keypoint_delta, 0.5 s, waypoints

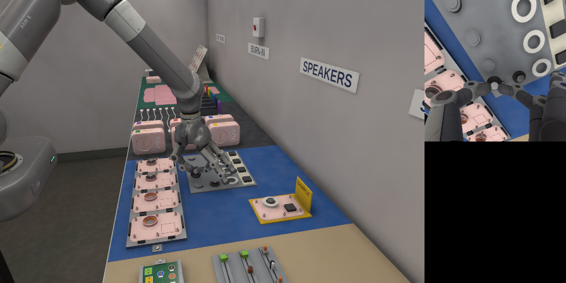R -63 463 790, 4 100 -1, 94 -4 -33, 11, tips 0 -20 158, 30 115 165, 0 15 159, -30 109 169. Base. Camera 1307, -1 41 91, 100 2 0

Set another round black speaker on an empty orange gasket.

R408498432509500495487501503t500501500i500500499m500497499r500500500 B500500500
